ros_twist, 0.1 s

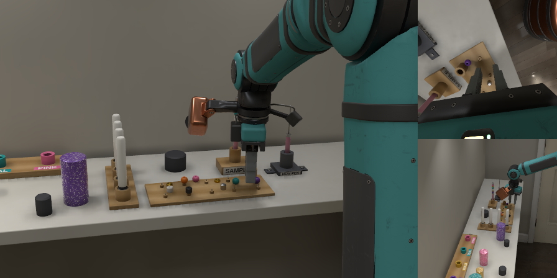R 704 -3 810, 0 0 -100, -98 19 0, 25. Camera -273 253 1256, 93 -16 -34, -16 -99 2

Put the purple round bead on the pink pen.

twist: {linear: {x: 0.014, y: -0.008, z: 0.020}, angular: {x: 0.00, y: 0.00, z: 0.68}}
gripper: {position: 0.025}
